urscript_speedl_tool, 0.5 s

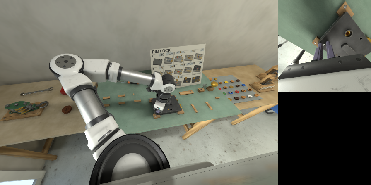R 120 506 286, 0 100 0, 44 0 90, 13. Base. Head -10 50. Camera 549, 0 76 64, 100 0 0

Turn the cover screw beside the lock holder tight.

speedl(in_tool([-0.001, 0.000, 0.000, -0.01, 0.01, 0.42]), a=5)
rq_move(254)
set_base([0.000, 0.000, 0.000])
set_head([0.00, 0.00])
